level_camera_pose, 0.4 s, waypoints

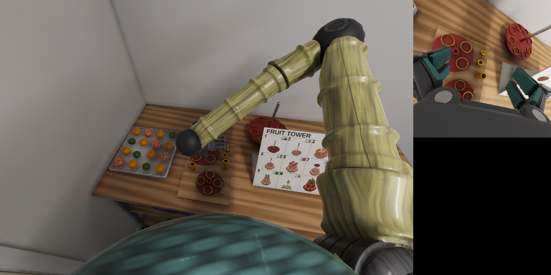R 23 601 476, 33 74 58, 94 -27 -20, 112. Base. Head -13 50. Camera 817, 0 76 65, 100 0 0
R506650369533574558594473480112 B500500500 E500500

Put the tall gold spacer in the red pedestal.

R524659367538571560585500447112
